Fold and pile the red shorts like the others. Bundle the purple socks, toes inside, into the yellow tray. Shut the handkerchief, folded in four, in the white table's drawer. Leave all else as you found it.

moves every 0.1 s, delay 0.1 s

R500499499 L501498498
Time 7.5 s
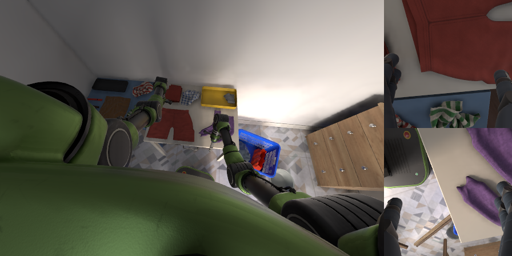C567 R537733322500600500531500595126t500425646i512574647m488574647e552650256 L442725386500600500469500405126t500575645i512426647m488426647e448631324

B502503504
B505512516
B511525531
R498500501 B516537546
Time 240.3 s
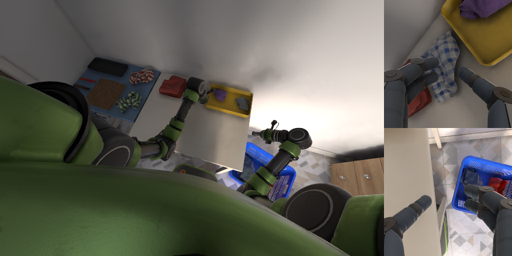C567 R603682313510595529595500470045t500468646i512530647m488531647e557651231 L517674386510572568542559431025t500522646i512479647m488480646e463647287

L482503487493478489500
L483503486492478489500
L484503485492478489500
L485504484491478489500
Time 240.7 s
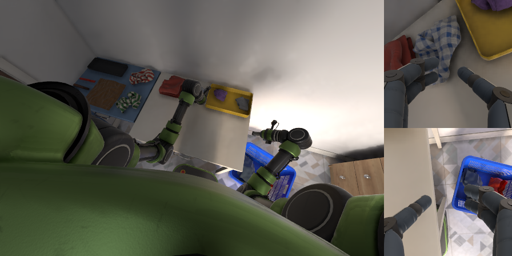C567 R603682313510595529595500470045t500468646i512530647m488531647e557651231 L511675382502578563567546441025t500522646i512479647m488480646e460648284

L486503483491479489500
L487503482491479488500
L487502482491479488500
L489502481490479488500
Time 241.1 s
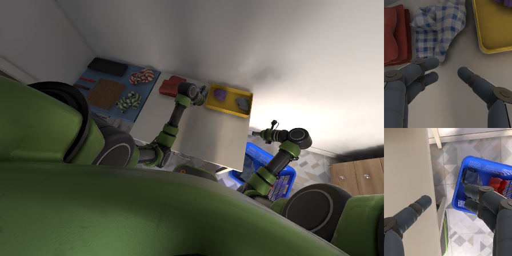C567 R603682313510595529595500470045t500468646i512530647m488531647e557651231 L506677377498584555584531455025t500522646i512479647m488480646e457649280

L490502480489480488500
L492501479489480488500
R500499500 L493501479489481488500
L494500480489481488500
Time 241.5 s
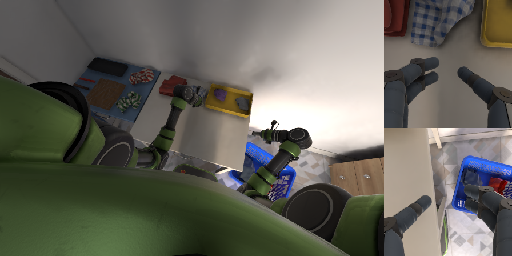C567 R603682313510595529595500470045t500468646i512530647m488531647e557651231 L503677370498590544595515473025t500522646i512479647m488480646e455650275

L495499480489483488500
L496499482490484489500
L497498483491486491500
L499498486492489492500
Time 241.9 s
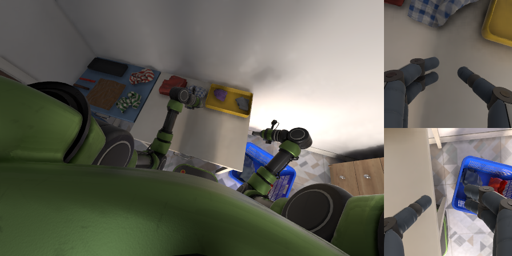C567 R603682314510595529595500470045t500468646i512530647m488531647e557651231 L502678364503594533600500491025t500522646i512479647m488480646e453651271

L499498488493491493500
L499499490494493494500
L499499492496494496500
hold
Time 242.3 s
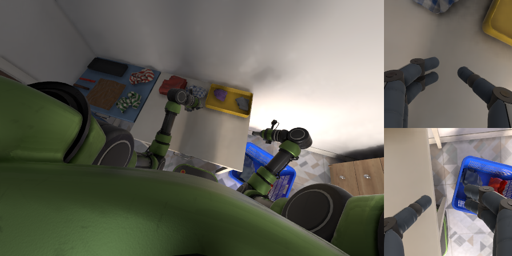C567 R603682314510595529595500470045t500468646i512530647m488531647e557651231 L502677360507596526600493501025t500522646i512479647m488480646e451651268

L500499497499498499500
L500499498
hold
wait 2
B504507500
